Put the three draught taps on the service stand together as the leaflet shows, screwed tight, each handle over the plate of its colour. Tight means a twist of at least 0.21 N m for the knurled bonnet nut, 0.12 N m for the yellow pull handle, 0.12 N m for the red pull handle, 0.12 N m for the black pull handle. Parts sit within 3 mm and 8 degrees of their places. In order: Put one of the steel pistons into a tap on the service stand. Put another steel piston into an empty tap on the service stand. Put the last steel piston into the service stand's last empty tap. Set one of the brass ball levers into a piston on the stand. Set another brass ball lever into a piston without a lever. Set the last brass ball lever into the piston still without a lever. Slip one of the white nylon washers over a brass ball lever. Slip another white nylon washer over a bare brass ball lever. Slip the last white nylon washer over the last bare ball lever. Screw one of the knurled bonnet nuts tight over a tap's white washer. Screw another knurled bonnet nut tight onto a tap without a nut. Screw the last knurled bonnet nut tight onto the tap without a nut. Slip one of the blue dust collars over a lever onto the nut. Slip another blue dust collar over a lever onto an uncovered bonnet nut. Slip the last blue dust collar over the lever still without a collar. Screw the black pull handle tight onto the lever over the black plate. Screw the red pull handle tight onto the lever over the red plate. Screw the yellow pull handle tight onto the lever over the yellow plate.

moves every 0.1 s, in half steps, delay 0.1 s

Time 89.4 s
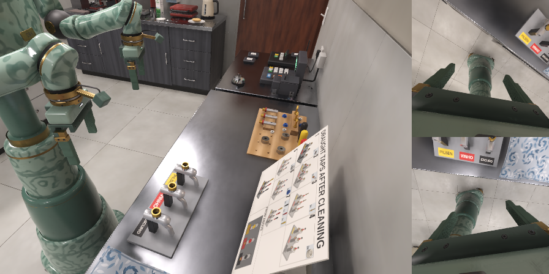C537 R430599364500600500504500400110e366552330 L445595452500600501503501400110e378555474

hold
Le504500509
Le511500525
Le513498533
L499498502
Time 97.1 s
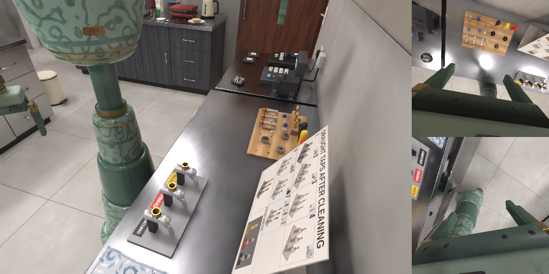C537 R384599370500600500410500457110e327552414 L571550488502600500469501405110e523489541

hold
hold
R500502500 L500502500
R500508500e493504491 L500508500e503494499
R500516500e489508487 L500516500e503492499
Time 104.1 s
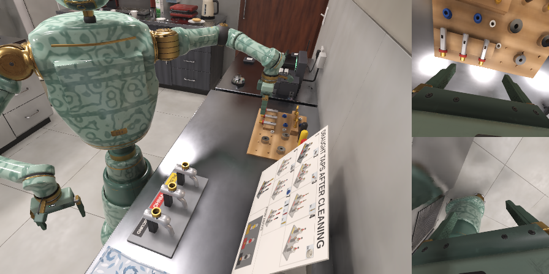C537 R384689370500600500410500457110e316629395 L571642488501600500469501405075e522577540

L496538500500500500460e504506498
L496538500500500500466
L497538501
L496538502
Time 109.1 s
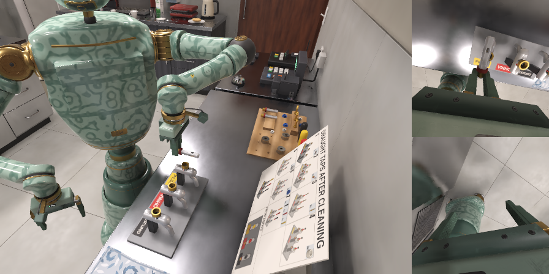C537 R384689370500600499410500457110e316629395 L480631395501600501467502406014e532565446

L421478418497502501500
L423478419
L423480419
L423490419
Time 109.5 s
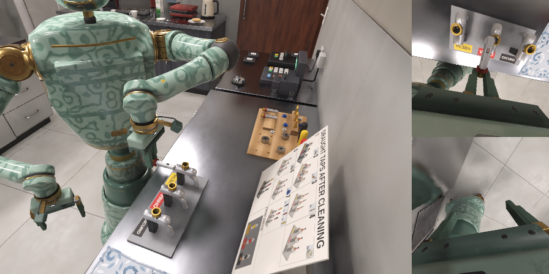C537 R384689370500600499410500457110e316629395 L461626376501600501466501406014e512561425

L423504419e411520442
L433534430
L446562442
L465582461
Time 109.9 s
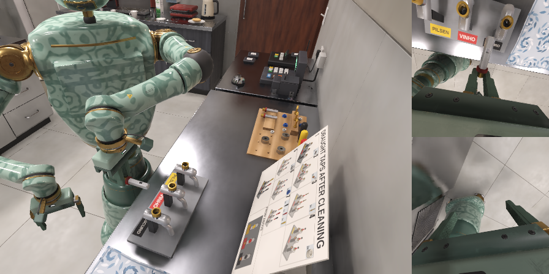C537 R384689370500600500410500457110e316629395 L446633361501600501466502406014e493568413

L483584478
L496568491
L504546498
L504522500
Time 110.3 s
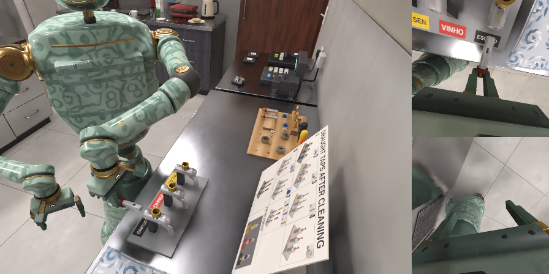C537 R384689370500600500410500457110e316629395 L444646358501600501466501406014e489577412

hold
L502500501
hold
L503500499
L508498495
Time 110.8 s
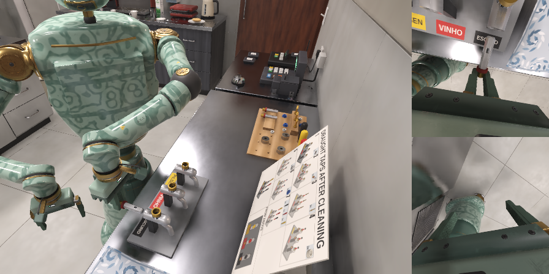C537 R384689370500600500410500457110e316628395 L444648358501600500466501406014e489579412

L512498491
L518498490
L520498491
L524498491
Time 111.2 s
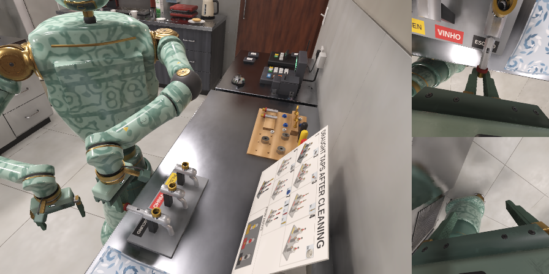C537 R384689370500600500410500457110e316629395 L447648356501600500466501406014e489579412

L531498491
L539498486
L541498485
L536500487
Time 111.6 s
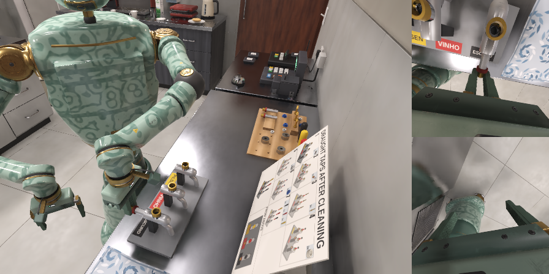C537 R384689370500600500410500457110e316629395 L455648353501600500466501406014e492580413

L527500490
L520502493
L515502495
L509502496
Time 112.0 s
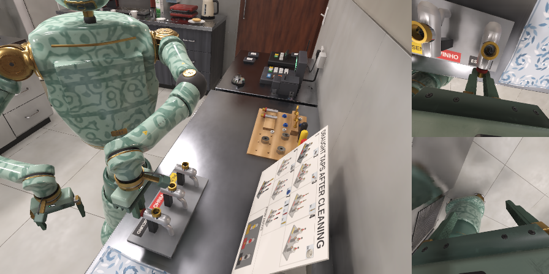C537 R384689370500600499410500457110e316628395 L460648352501600500466501406014e493580413

hold
hold
L504502498500500500515
hold
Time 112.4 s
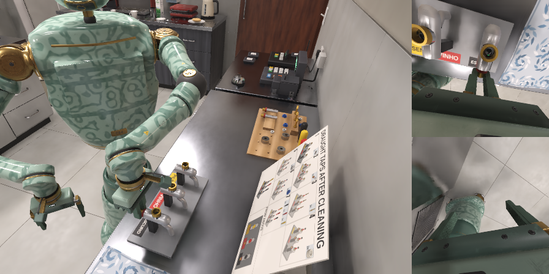C537 R384689370500600499410500457110e316629395 L460648351501600501466501406014e493580413

hold
hold
L498488503
L499470502
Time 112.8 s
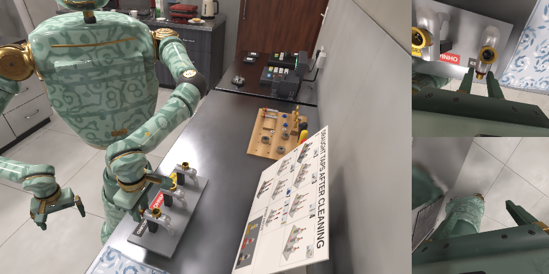C537 R384689370500600500410500457110e316629395 L460648351501600501466501406029e493580413

L504444505
L511416513
L523410532
L540424554
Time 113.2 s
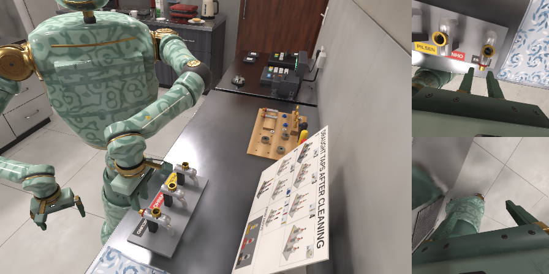C537 R384689370500600500410500457110e316628395 L463633354501600500466500406029e499571416

L555452572502500501503
L565484583
L569506588
L570514590
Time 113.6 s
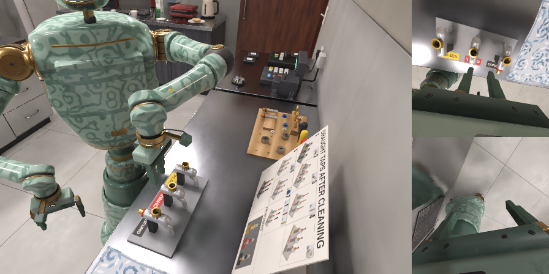C537 R384689370500600500410500457110e316628395 L475628370501600499466500406032e517566429

L570516590
L569518592
L570518590
L570516590
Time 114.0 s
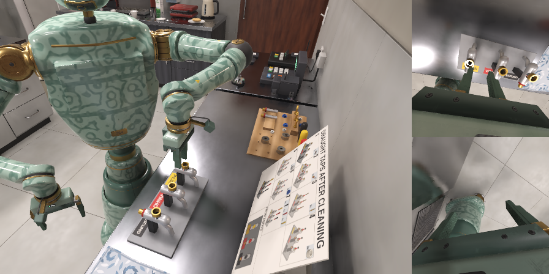C537 R384689370500600500410500457110e316628395 L490631389500600499466500406032e532567447

L568516589502498501500
L567518591
L569518592
L570516590
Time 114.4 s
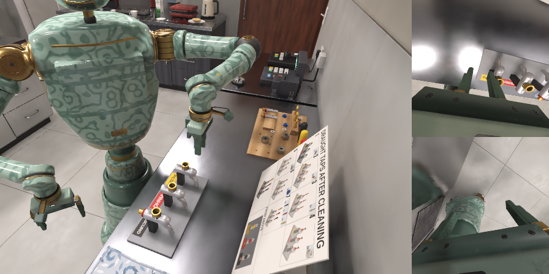C537 R384689370500600500410500457110e316628395 L504634408500600499467499406032e541570469

L568516589
L568518589
L570518590
L570518590
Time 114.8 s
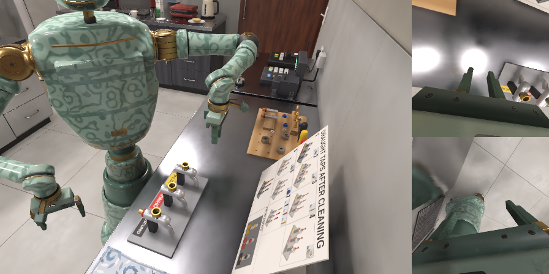C537 R384689370500600500410500457110e316628395 L518638427500600500467500406032e543573494

L568516589
L568516589501498498500
L570516590
L570516590
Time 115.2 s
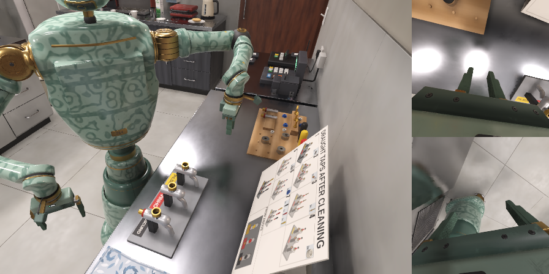C537 R384689370500600500410500457110e316628395 L532641446500600500467500405032e537575517

L569516588
L567516587e461504570
L569516588e460506560
L569514588e461508554
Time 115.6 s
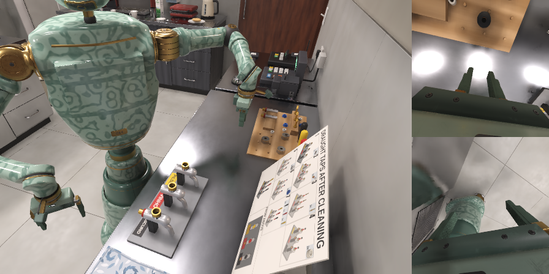C537 R384689370500600500410500457110e316629395 L545645462500600500467500405032e530575530

L568514589e463508546
L566516588e470508535
L569516588e475508527
L569516588501498498500e478512522
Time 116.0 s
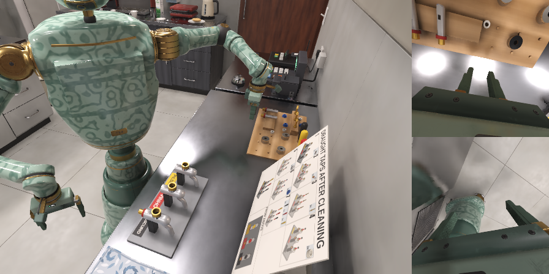C537 R384689370500600499410500457110e316628395 L561648484500600500468500405032e521577541

L565516583
L560518575
L545520557
L526524534
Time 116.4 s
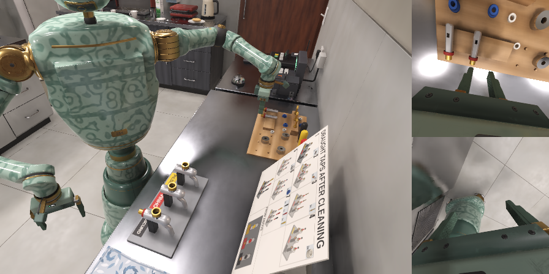C537 R384689370500600499410500457110e316629395 L572652499500600500468500405032e519579543

L512520514
hold
L500502500
hold
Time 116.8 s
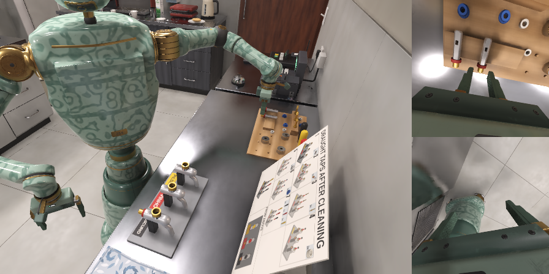C537 R384689370500600499410500457110e316629395 L575655502500600500468500405032e519579542

hold
Re500498500 L497516501e500510500
L495530501e498514499
L497532501
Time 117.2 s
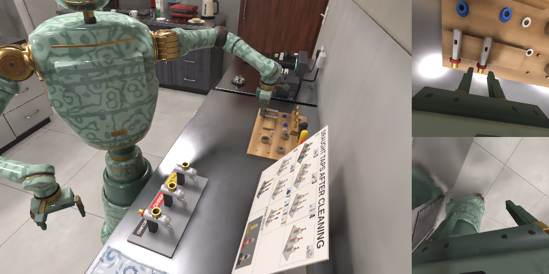C537 R384689370500600500410500457110e316629395 L574658502500600500468500405032e519580542

L497526501
L498514499
L500504500
hold
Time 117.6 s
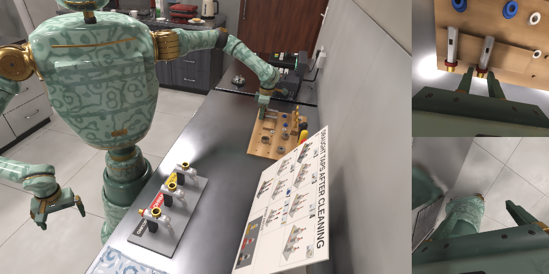C537 R384689370500600500410500457110e316629395 L574662502500600500468500405032e520581542

L499498502500500500476
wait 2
L500500500
L500498500
L500486500
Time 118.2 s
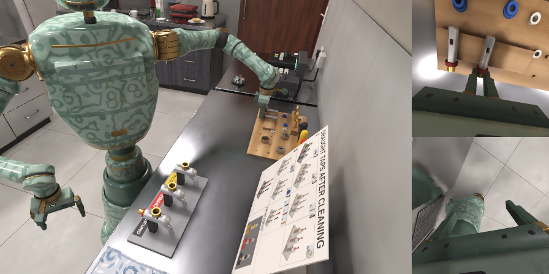C537 R384689370500600499410500457110e316629395 L574662502500600500468500405014e520581542

L500474500
L498470499
L498472499
L500484500
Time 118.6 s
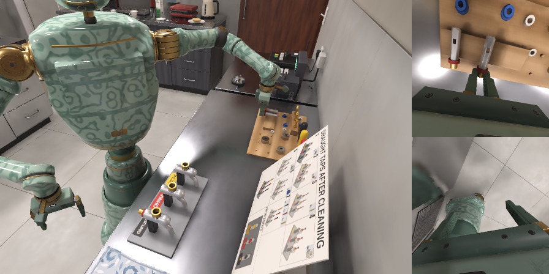C537 R384689370500600499410500457110e316629395 L574657502501600500468501405014e519580543

hold
L500498500
hold
L497498498
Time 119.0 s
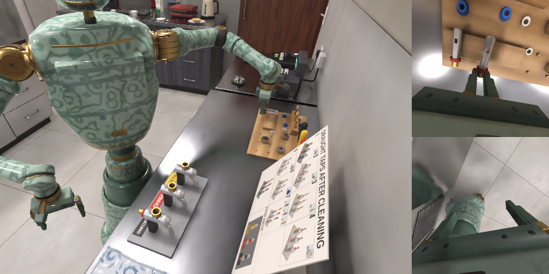C537 R384689370500600500410500457110e316629395 L574656502500600500468501405014e519580543

L488496486
L472492469e498500503
L450486447e497498501
L433482430e500492500
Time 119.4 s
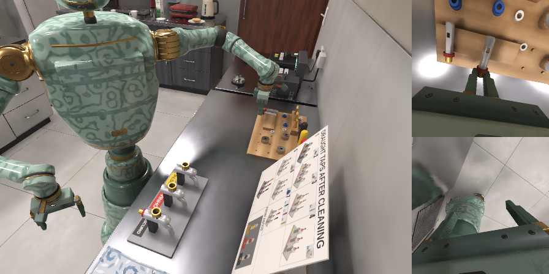C537 R384689370500600499410500457110e316628395 L568655495501600501468501405014e518579543

L426480421e511488490
L423480419e516490484
L421480418e521492480
L421480418e526490471
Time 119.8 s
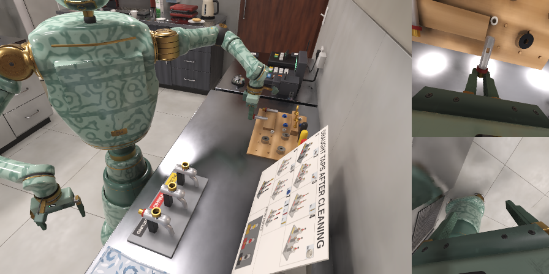C537 R384689370500600500410500457110e316628395 L552650478501600501468501405014e521577540

L421478418e534494462
L420478420
L420478420499502502500
L420480420
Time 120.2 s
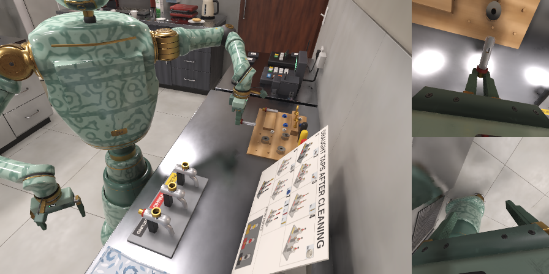C537 R384689370500600500410500457110e316628395 L538646463501600501468501405014e527576534

L420480420
L420480420
L419480421
L418478423
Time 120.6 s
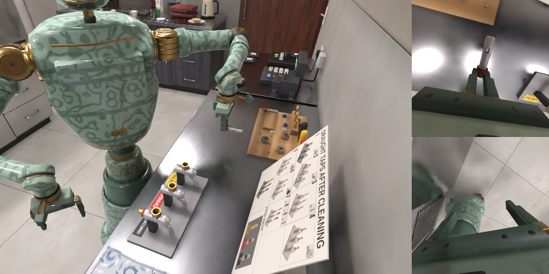C537 R384689370500600499410500457110e316628395 L519642444501600500468501405014e539575511

L418478423499502502500
L419478421e516488372
L421478422e504478368
L418478423500500500500e494480369
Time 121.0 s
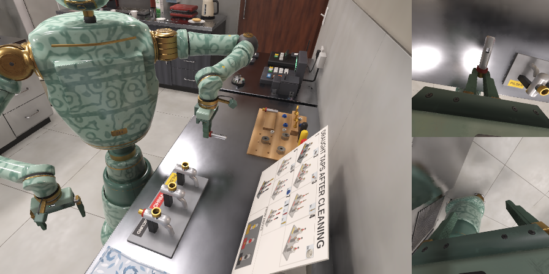C537 R384689370500600499410500457110e316628395 L504638429500600500467501406014e543574492

L417480425e482482370
L418480423
L419478424
L418478423
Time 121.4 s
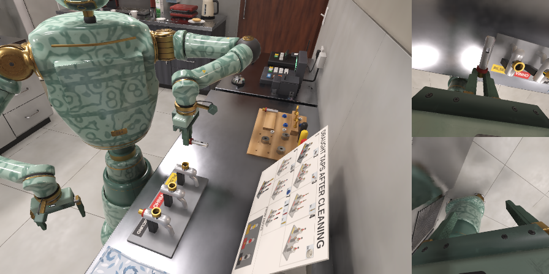C537 R384689370500600500410500457110e316628395 L485633410501600501467501406014e537568457

L417478425497502501500
L417480425
L417482425
L417492425
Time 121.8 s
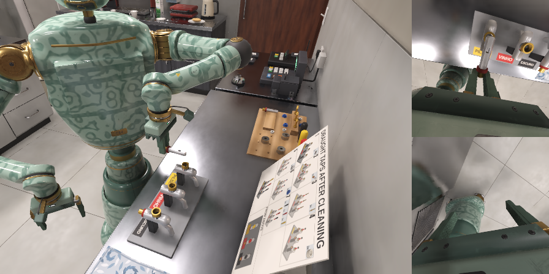C537 R384689370500600499410500457110e316628395 L469630396501600501466501406014e528565441

L421516430e427518426
L430542437
L451566457
L473576475
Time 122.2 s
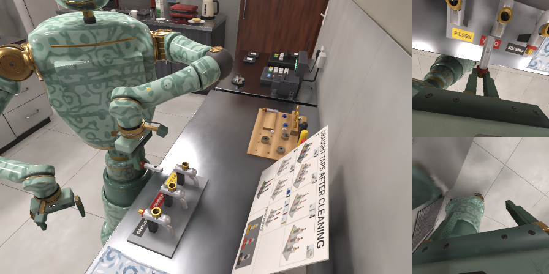C537 R384689370500600500410500457110e316628395 L454635382501600501466501406014e512567424

L490566489
L500546496
L503522499
hold
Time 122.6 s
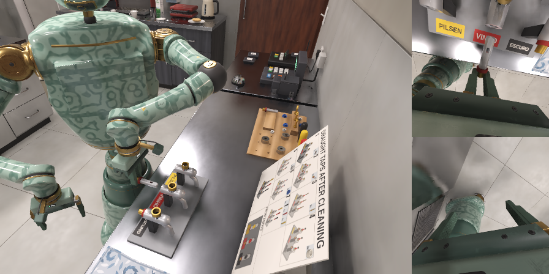C537 R384689370500600500410500457110e316628395 L451648380500600500466500406014e508576421

L502500501
hold
L503500499
L509500496
L517500494
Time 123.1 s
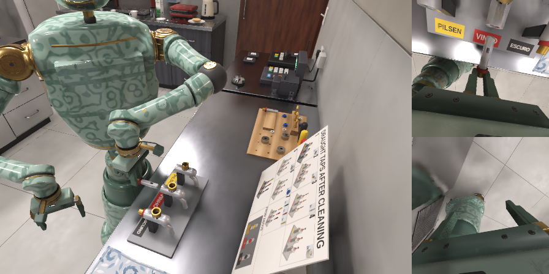C537 R384689370500600500410500457110e316628395 L451648380500600500466500406014e508577421

L520500493
L520498493
L524498491
L529498490
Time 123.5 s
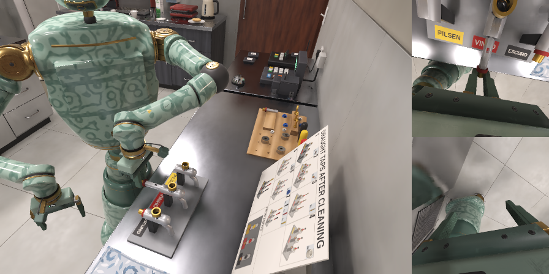C537 R384689370500600500410500457110e316628395 L456648378500600500466500406014e510577423

L536500487
L541498485
L539500486
L530500488
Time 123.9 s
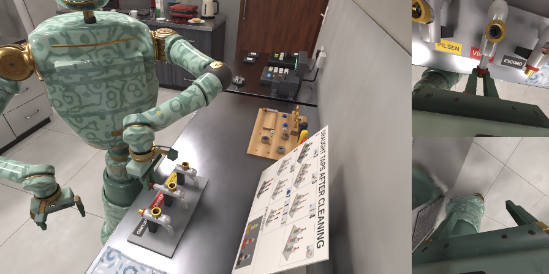C537 R384689370500600500410500457110e316628395 L464648375500600500466500406014e514578425

L521502492
L516502493
L509502496
hold
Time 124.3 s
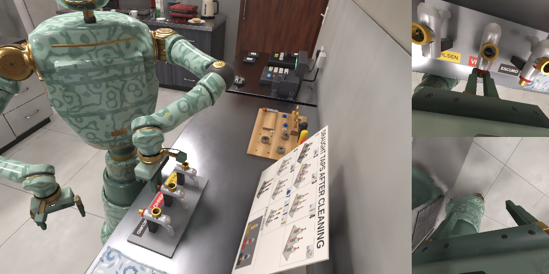C537 R384689370500600499410500457110e316628395 L468648374500600500466500406014e515578426

hold
hold
L503502499500502500515
hold
hold
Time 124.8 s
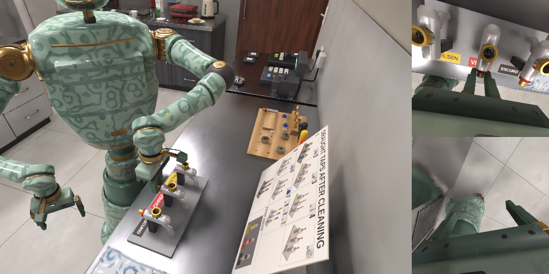C537 R384689370500600500410500457110e316628395 L468649373500600500465501406029e515578426

hold
L499488502
L499470502
L505446508
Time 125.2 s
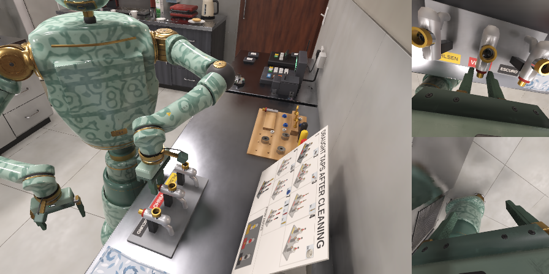C537 R384689370500600500410500457110e316628395 L468647373500600500465500406029e515578426

L517422519e524456522
L532420540
L550442565500498500500
L562474579502498501503
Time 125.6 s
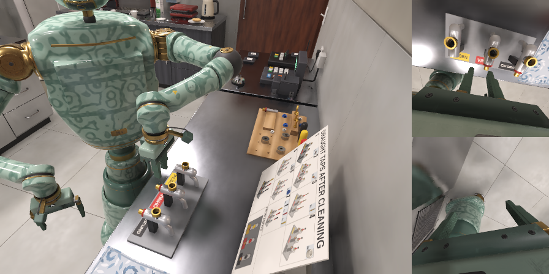C537 R384689370500600500410500457110e316628395 L475631381500600499466499406029e523568434

L570498586
L571510589
L570514590
L570514590
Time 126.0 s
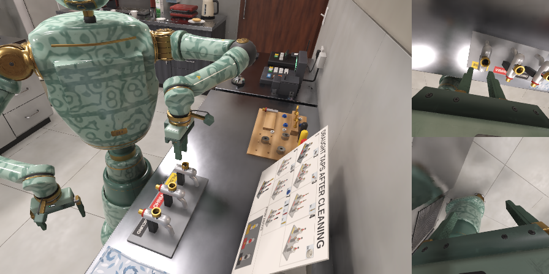C537 R384689370500600500410500457110e316628395 L489632400500600500466499406032e536568454

L571516589
L569516588
L570516590
L570514590
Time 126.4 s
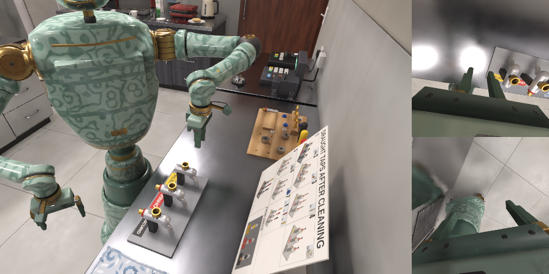C537 R384689370500600500410500457110e316628395 L502635416500600500466500406032e542570472

L571514589501498498500
L571516589
L571516589
L570516590
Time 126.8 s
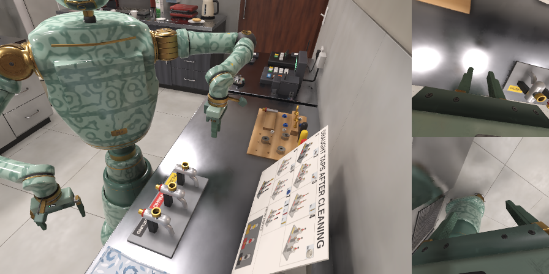C537 R384689370500600500410500457110e316628395 L518638437500600500467500406032e541574505

L570514590
L571514589
L571516589
L571516589e452508581
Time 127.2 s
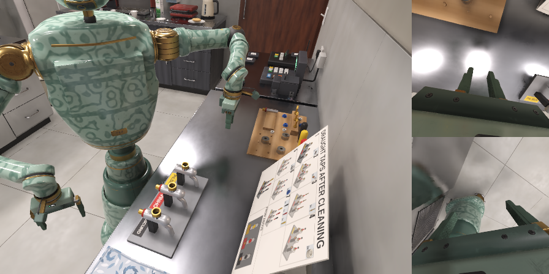C537 R384689370500600500410500457110e316628395 L533642456500600500467500406032e532574527

L571514589e450510573
L569514588e453508560
L569514588500498500500e456506551
L569514588e462506540
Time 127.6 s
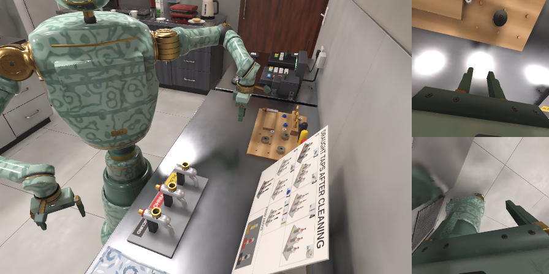C537 R384689370500600499410500457110e316628395 L547645475500600500467500406032e521576540

L569514588e467508532
L569514588e470512527
L572514587e477516519
L572512587e487514511
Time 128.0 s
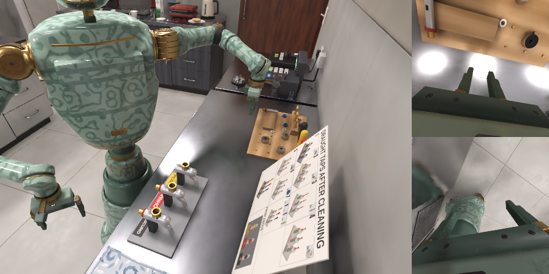C537 R384689370500600500410500457110e316629395 L561648493499600500468499405032e515579546

L572512587502498497500e495512504
L566514584e500510500
L560518575e507510497
Re499500497 L546520555e508514491
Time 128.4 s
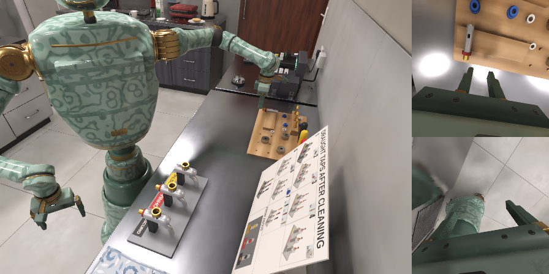C537 R384689370500600500410500457110e316628395 L574651509500600500468500405032e514581547

L530522532
L515520514
hold
hold
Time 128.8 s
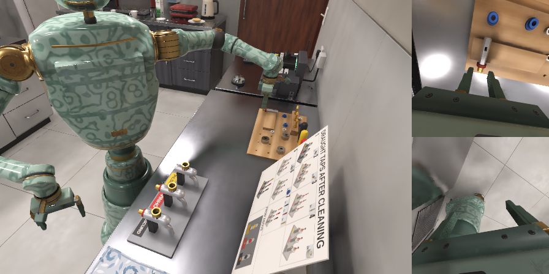C537 R384689370500600499410500457110e316628395 L579656516500600500468500405032e516583545

hold
hold
L496514502
L493530503
